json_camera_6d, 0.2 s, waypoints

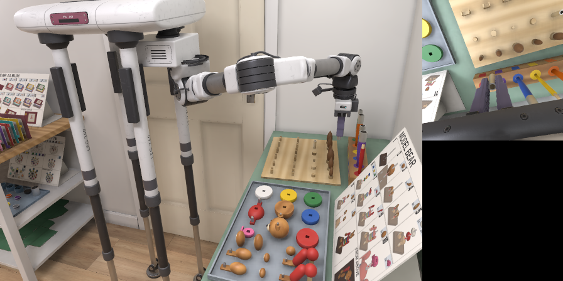R 431 -30 1085, 7 91 42, 34 -42 84, 12. Base. Camera 615, -6 -91 -41
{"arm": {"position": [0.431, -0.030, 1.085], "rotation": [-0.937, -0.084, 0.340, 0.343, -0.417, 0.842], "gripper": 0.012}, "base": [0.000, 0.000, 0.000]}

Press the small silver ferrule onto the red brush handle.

{"arm": {"position": [0.453, -0.034, 1.034], "rotation": [-0.937, -0.082, 0.341, 0.343, -0.414, 0.843], "gripper": 0.000}, "base": [0.000, 0.000, 0.000]}
